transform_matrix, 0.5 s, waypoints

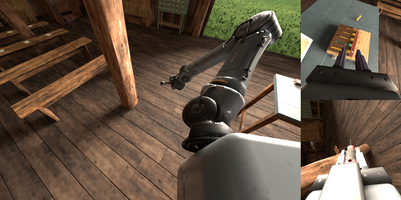R 115 -715 234, 12 -75 -65, -35 58 -74, 32. L 336 726 171, 76 -21 -62, -27 -96 0, 30. Head -80 53. Camera 173 -73 820, 11 -59 -80, -98 -18 0
right matrix: -0.929 -0.349 0.123 0.115 -0.317 0.577 -0.753 -0.715 0.192 -0.738 -0.647 0.234; gripper: 0.032
left matrix: 0.593 -0.272 0.758 0.336 -0.168 -0.962 -0.214 0.726 0.788 -0.001 -0.616 0.171; gripper: 0.030
head: -1.394 0.927

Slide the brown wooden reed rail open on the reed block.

right matrix: -0.955 -0.291 0.048 0.045 -0.224 0.608 -0.762 -0.723 0.193 -0.739 -0.646 0.235; gripper: 0.000
left matrix: 0.573 -0.364 0.734 0.405 -0.225 -0.931 -0.286 0.689 0.788 -0.001 -0.616 0.171
